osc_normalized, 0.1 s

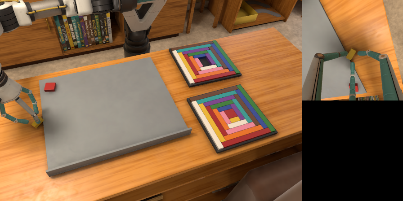R 528 -557 35, 0 16 -99, -81 -58 -10, 37, tips 0 -25 199, 21 13 199, -22 13 200. Base. Camera 1136 -350 776, -58 24 -78, 33 94 4

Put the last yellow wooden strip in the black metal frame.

[-0.001, 0.002, -0.018, 0.000, 0.000, 0.000, 0.58, 0.000, 0.000, 0.000, 0.000, 0.000, 0.000, 0.000, 0.000, 0.000, 0.000, 0.000, 0.000]
